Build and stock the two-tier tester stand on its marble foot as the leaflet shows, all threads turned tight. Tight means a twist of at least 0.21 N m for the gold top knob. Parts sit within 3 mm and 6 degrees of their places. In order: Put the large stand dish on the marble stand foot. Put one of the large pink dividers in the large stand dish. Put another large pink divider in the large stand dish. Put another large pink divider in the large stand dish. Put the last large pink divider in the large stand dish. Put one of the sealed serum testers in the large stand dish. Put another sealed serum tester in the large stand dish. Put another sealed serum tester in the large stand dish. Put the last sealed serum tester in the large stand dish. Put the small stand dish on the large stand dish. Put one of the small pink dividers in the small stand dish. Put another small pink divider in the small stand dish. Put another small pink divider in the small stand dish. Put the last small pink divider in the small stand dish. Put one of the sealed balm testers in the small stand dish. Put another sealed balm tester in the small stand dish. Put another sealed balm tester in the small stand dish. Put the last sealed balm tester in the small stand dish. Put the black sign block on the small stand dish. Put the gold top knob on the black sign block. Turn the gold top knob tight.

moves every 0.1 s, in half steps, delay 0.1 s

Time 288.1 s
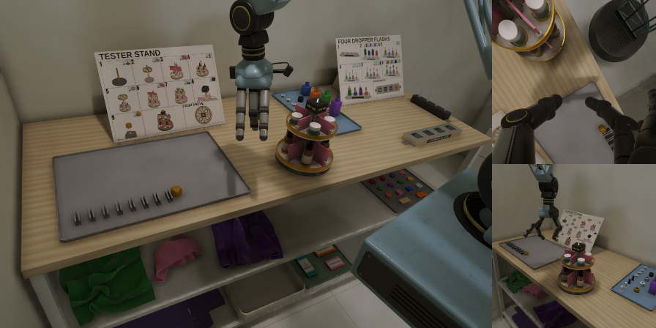C537 R513619464517599497493498400041t500467676i530624657m500531678r470625657e563469411

R392554436501452492500e411548484
R392552436501452492500e410550476
R392552434503452492500
R392554434505452491500
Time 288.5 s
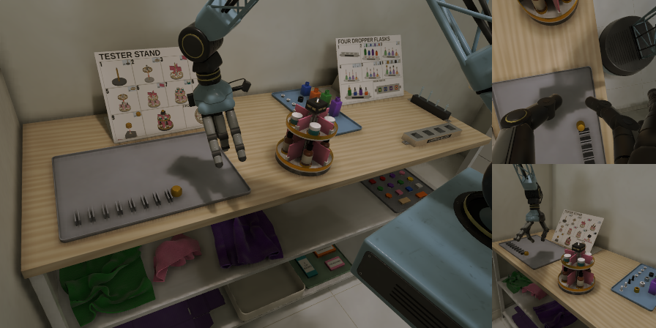C537 R491630451524597504528497404041t500466676i530624657m500531678r470625657e544480409

R396556436505452493500
R405558440505456493500
R431568457505468495500
R458574475504480499500
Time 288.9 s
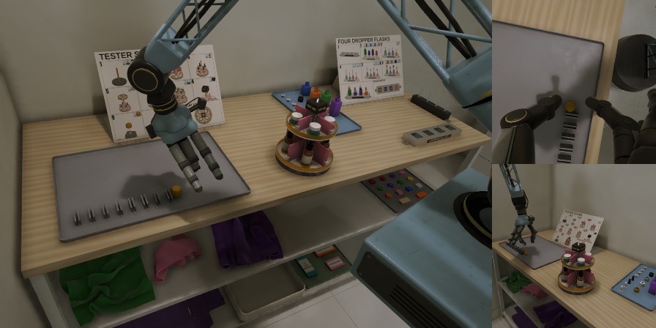C537 R469642439527595515558496419041t500466676i530624657m500531678r470625657e527493403

R483560490
R496538499
R502516500500500502500
hold
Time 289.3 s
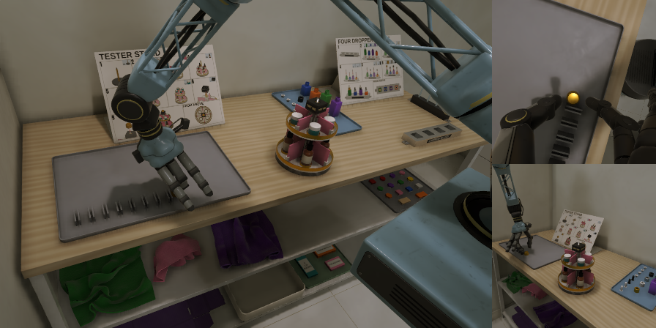C537 R463654435527594519565497424041t500466676i530624657m500531678r470625657e519503401

hold
hold
R500500502
hold
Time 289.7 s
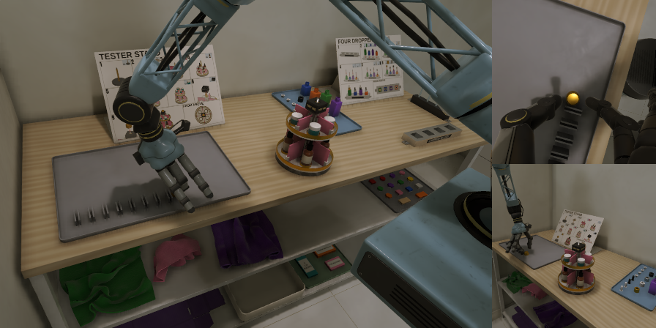C537 R463655435526595519566497425041t500466676i530624657m500531678r470625657e519503401

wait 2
R502510502
R502520502502500500500
R500528502
R498528500
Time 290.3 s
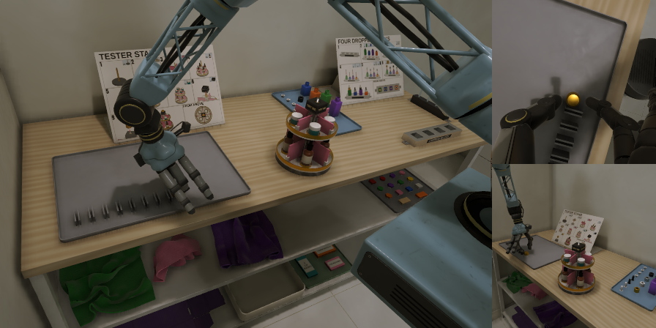C537 R463657436526595519565497424041t500466676i530624657m500531678r470625657e518504402

R500526500
R502518500
R502508498
hold
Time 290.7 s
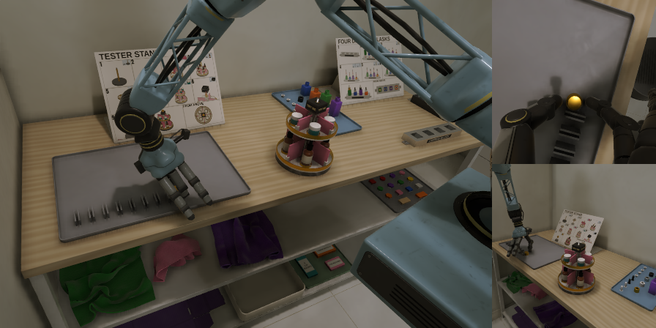C537 R463662436526594520565497424041t500466676i530624657m500531678r470625657e516508402

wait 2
Rt500504500m500497500
Rt500507500m500493500
Rt500510500m500490500
Rt500504500m500497500
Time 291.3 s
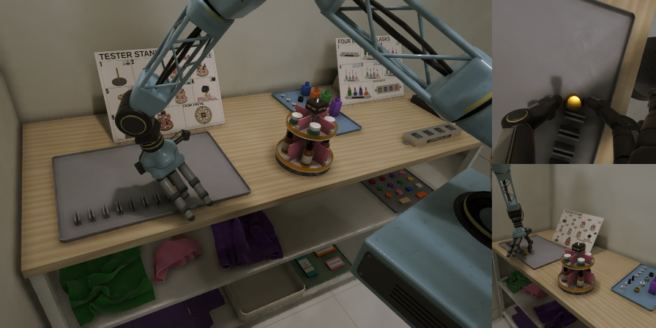C537 R463662435526594520566498424036t500469676i530624657m500528678r470625657e516508402

Rt500508498i500498502m500489497r500498502
Rt500518493i500496503m500472488r500495504
Rt500528487i500494505m500458478r500492507
Rt500529487i500492506m500458477r500492506
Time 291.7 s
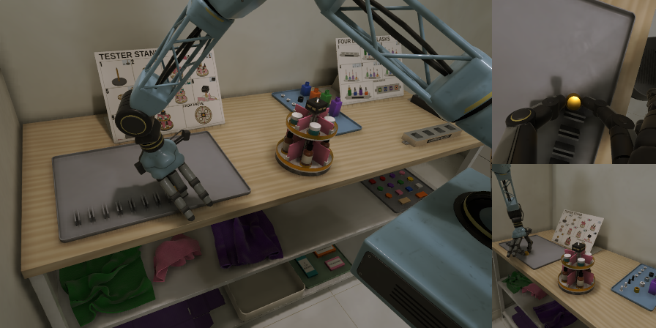C537 R463662435526594520566497424026t500474676i530623658m500523678r470623659e516508402

Rt500530487i500492506m500457477r500492506
Ri500492506r500492506
Ri500492505r500492505
Ri500492505m500456476r500492505
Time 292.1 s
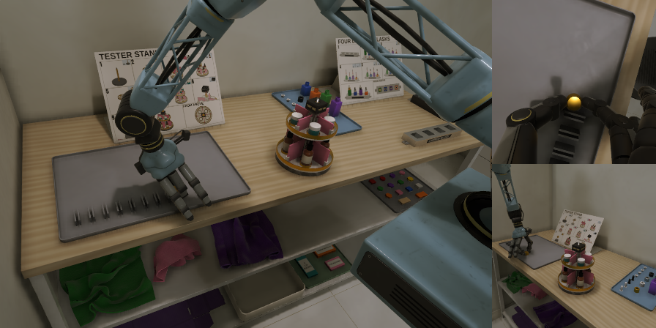C537 R463662435526594520566497424024t500476675i530614665m500523677r470613666e516508402

Ri500492505r500492505
R500490500i500494504r500492505
R500474500i500494504
R507448505i500493504r500497502
